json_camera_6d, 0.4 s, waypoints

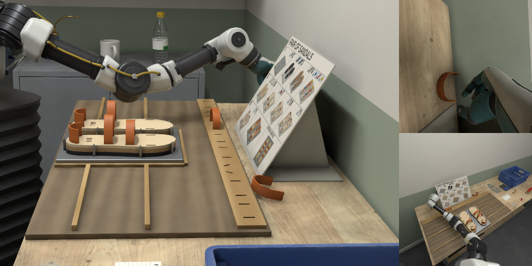R 234 -89 1912, 36 92 -17, 74 -17 65, 8, tips 15 30 125, 15 63 125, 6 43 75, -10 40 66, -22 39 60. Base. Camera 525, 3 -96 -29
{"arm": {"position": [0.234, -0.089, 1.912], "rotation": [-0.564, 0.355, 0.745, 0.744, -0.172, 0.645], "gripper": 0.008, "thumb": [0.015, 0.030, 0.125], "index": [0.015, 0.063, 0.125], "middle": [0.006, 0.043, 0.075], "ring": [-0.010, 0.040, 0.066], "little": [-0.022, 0.039, 0.060]}, "base": [0.000, 0.000, 0.000]}

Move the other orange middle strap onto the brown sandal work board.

{"arm": {"position": [0.232, -0.038, 1.927], "rotation": [-0.572, 0.356, 0.739, 0.736, -0.173, 0.654], "gripper": 0.008, "thumb": [0.014, 0.031, 0.124], "index": [0.015, 0.063, 0.126], "middle": [0.006, 0.043, 0.075], "ring": [-0.010, 0.040, 0.067], "little": [-0.021, 0.039, 0.060]}, "base": [0.000, 0.000, 0.000]}
